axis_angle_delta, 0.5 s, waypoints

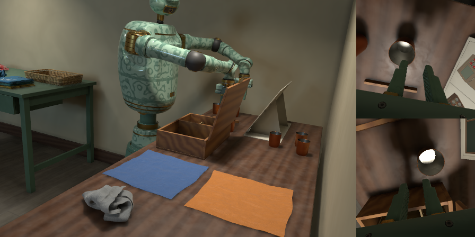R 451 27 133, -1 -2 -100, 100 -4 -1, 24. L 465 377 130, 0 -1 -100, 100 -4 0, 27. Base. Camera 846 -1551 516, -37 89 -28, 91 40 7

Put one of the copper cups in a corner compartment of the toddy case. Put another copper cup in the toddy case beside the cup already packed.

right position: 0.8 1.4 -1.6; rotation: -0.05 -0.06 1.00 0.6
left position: 0.0 0.0 0.0
